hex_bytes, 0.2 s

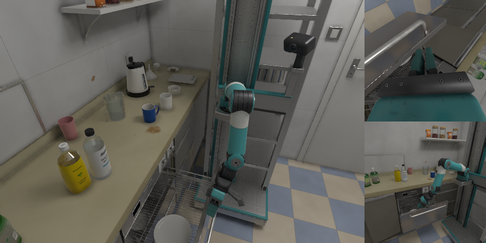R 121 839 533, -39 70 -60, -23 -70 -67, 8. Camera 1590, 0 57 83, 100 0 0

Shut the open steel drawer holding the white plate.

97B8077B77EE7867FBF69
